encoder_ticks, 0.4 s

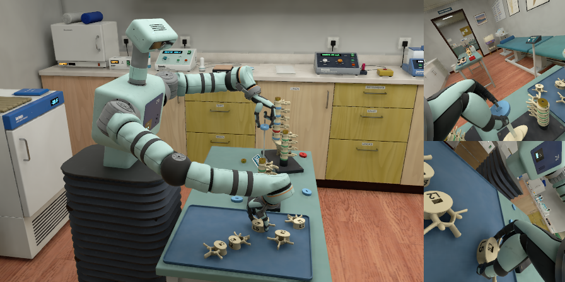R joints 72 50 -60 54 152 -113 -89, 562 -259 26, 12 13 -98, -74 68 0, 36, tips 12 6 104, 12 72 105, 6 37 62. L joints 88 51 -52 112 89 -95 116, 545 29 258, 1 -39 -92, -100 -3 0, 18, tips 13 -17 105, 12 -58 105, 5 -38 54. Torso joints 180. Base. Camera 665 -1331 724, -21 91 -36, 97 22 -1
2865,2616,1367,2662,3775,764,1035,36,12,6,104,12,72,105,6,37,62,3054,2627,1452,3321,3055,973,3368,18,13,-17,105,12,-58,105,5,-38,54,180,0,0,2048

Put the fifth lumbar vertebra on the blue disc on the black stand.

2865,2616,1367,2662,3775,764,1035,36,12,6,104,12,72,105,6,37,62,2939,2600,1415,3337,2897,1044,3355,3,13,-25,104,13,-52,104,5,-38,53,180,0,0,2048
